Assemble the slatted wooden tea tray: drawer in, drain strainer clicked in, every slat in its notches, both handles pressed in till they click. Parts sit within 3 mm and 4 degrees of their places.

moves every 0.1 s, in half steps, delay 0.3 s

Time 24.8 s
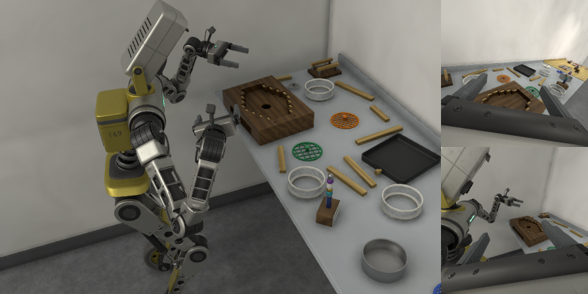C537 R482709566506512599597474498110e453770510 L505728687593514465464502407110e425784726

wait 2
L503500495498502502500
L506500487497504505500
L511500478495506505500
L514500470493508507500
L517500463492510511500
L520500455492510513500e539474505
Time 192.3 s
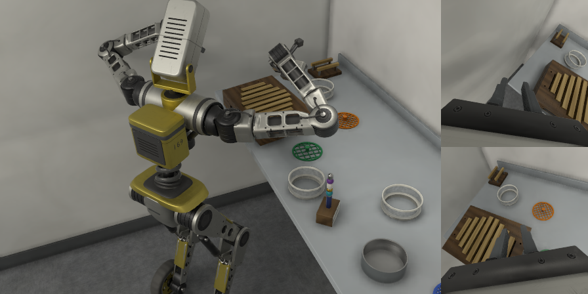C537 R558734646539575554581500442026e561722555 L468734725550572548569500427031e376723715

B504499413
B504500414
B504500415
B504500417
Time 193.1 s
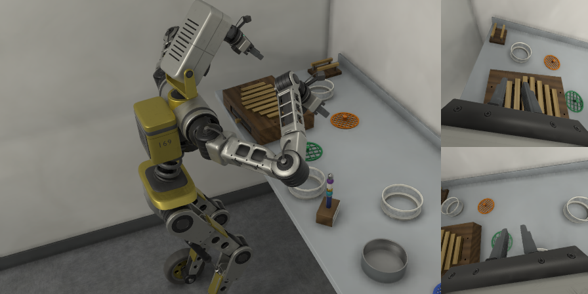C537 R567734581562575526539500408026e526722504 L531734695568572515522500402031e443723734

B504500430
B504500434
B503500439
B503500443
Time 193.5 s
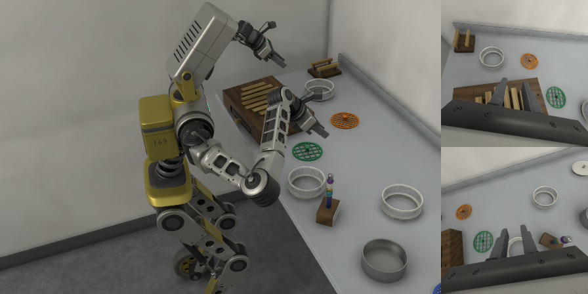C537 R561734555566575512518500402026e504722488 L550734674569572501500500400031e473723731

R500500500 B503500447
L500500502 B503500452
L500500502 B502500457
B501500462
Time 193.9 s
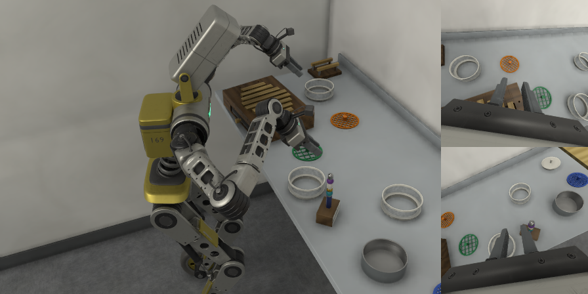C537 R553734537567574501502500400026e484722480 L562734656568572489484500401031e496723724

B501500467
B502500473
R502500502500498500500 B502500479
L500500502 B501500485
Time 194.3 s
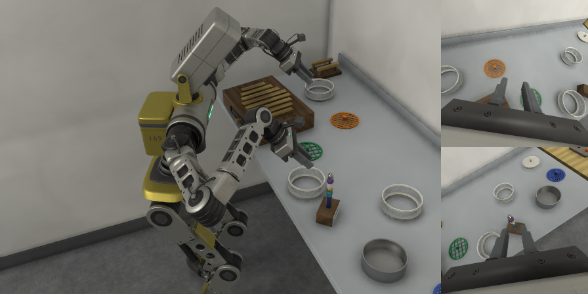C537 R546734526566574494492500400026e470722476 L567734644567572482474500403031e510723717

L498500502500498500500 B500500491
hold
hold
hold
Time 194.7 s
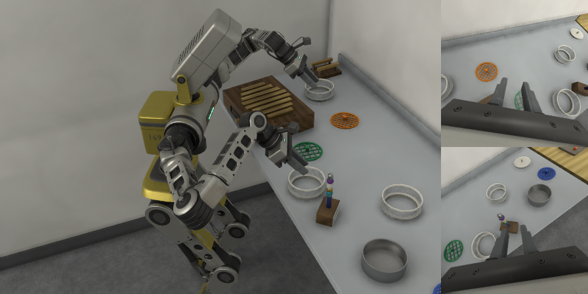C537 R543734522566575492488500401026e465722475 L569734638566572479470500405031e516723714

L507502517500496500500
L514504538500492500500
L521508566500488500500
L526510583500486500500
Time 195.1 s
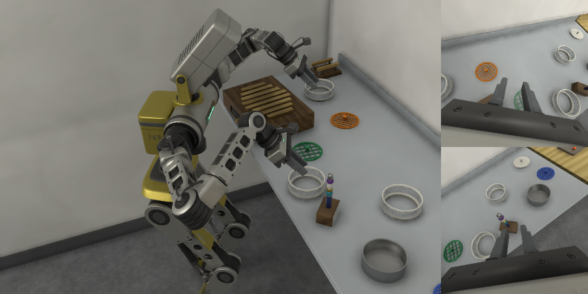C537 R543734521566575492488500401026e465722475 L570735640567572481472500404031e515723714

L530512599500482500500
L533512606500480500500
L534514608500480500500
L532512609500480500500
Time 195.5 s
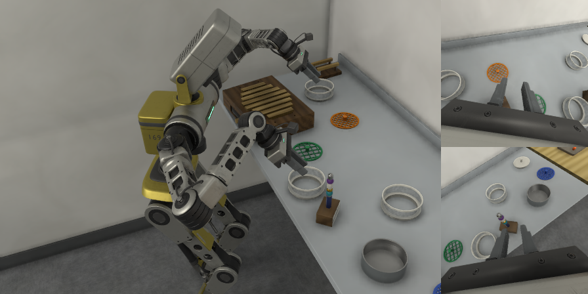C537 R543734522566574492488500401026e465722475 L575736656568572487481500402031e505726721

L528512611500480500500
L526512611500482500500
L524512612500482498500
L520510612500482498500
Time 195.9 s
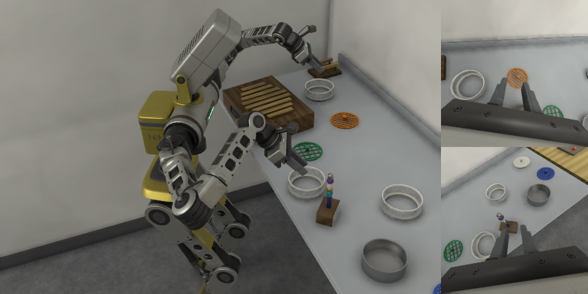C537 R543734522566574492488500401026e465722475 L581739679569572497496500400031e494728726

L518510613500482500500
L516510611500484500500
L512510611502486500500
L510508614502486500500
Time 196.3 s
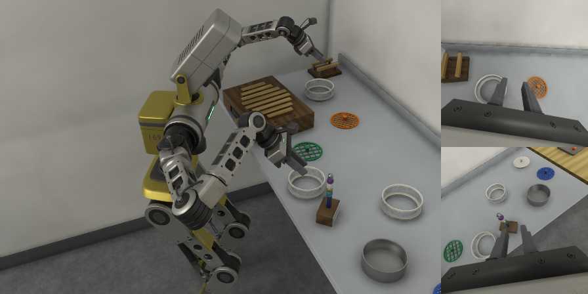C537 R543734522566574492488500401026e465722475 L586742704569572506509499400031e486728728

L510508614500484500500
L510508612500484500500
L510510612500486500500
L508510612502486500500
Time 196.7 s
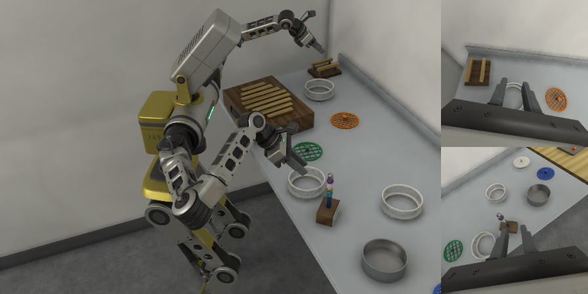C537 R543734522566574492488500401026e465722475 L588744728568572513520500402031e483728729

L510514610502486498500
L511524606500486498500
L513548589500488500500
L516570566502492500500
